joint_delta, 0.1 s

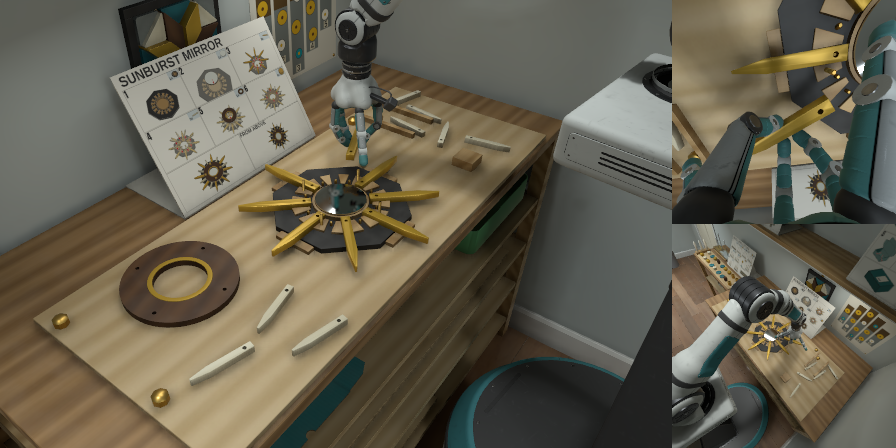R joints -12 54 88 0 38 -21, 634 121 82, -1 0 -100, 84 54 -1, 20, tips 0 -15 148, 113 -36 129, 11 16 148, -11 16 148, -113 -37 129. Torso joints 788. Base. Camera -122 975 743, 54 -57 -62, -72 -69 1

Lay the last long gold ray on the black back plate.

R460514469503513406485t500503499i500499500m499498499r501498499l500500500 B500500500
